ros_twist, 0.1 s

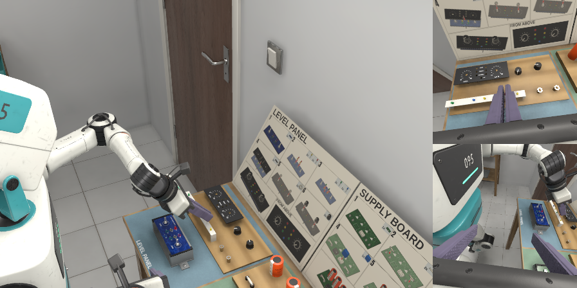R 264 -126 179, -4 79 -61, 100 5 0, 128. L 541 128 68, 63 6 -77, 9 -100 0, 4. Camera 242 -866 1056, 26 77 -58, 94 -33 -2

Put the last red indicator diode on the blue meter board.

right_twist: {linear: {x: 0.000, y: 0.000, z: 0.000}, angular: {x: 0.00, y: 0.00, z: 0.00}}
right_gripper: {position: 0.128}
left_twist: {linear: {x: -0.076, y: -0.020, z: 0.083}, angular: {x: 0.00, y: 0.00, z: 0.00}}
left_gripper: {position: 0.006}
